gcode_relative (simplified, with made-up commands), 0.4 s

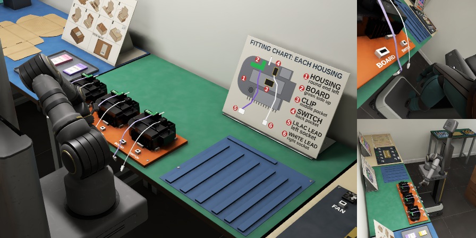R 269 262 11, -3 0 -100, 1 -100 0, 16, tips 14 19 91, 14 59 92, 5 37 62. Base. Camera -506 -951 1079, 57 61 -55, 73 -69 -1

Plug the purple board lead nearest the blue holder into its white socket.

G91 G1 X-0.1 Y0.3 Z-0.1 A0.0 B0.0 C0.0 S16.1
M100 (base) -27.6 62.3 0.0
